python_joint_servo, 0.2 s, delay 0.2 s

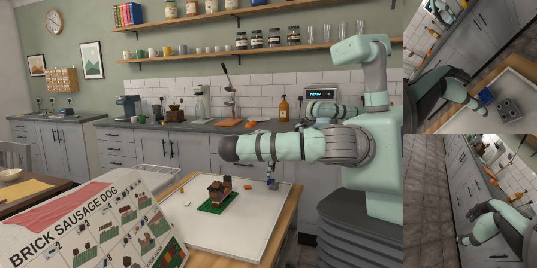R joints 48 77 -30 124 87 -111 113, 488 -324 996, 3 1 -100, 90 -43 2, 40, tips 13 13 104, 20 66 105, 5 66 105. L joints 83 44 -77 107 86 -56 33, 459 -21 917, 0 0 -100, -40 92 0, 64, tips 13 1 105, 20 -75 106, 5 -78 105. Torso joints 235. Base. Camera -249 1011 1385, 73 -65 -22, -67 -74 -6
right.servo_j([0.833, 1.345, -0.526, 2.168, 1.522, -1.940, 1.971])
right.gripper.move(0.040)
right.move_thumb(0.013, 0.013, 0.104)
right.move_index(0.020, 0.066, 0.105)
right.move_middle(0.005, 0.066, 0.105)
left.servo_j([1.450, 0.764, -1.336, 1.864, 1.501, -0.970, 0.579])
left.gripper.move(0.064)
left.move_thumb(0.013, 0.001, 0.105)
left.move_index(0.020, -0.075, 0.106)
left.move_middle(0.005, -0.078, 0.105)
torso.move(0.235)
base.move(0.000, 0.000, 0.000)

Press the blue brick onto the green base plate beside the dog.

right.gripper.move(0.041)
right.move_thumb(0.012, 0.013, 0.104)
left.servo_j([1.427, 0.758, -1.342, 1.860, 1.471, -0.957, 0.576])
left.gripper.move(0.053)
left.move_thumb(0.013, -0.004, 0.104)
left.move_index(0.021, -0.071, 0.106)
left.move_middle(0.005, -0.072, 0.105)
base.move(0.000, 0.000, -0.001)
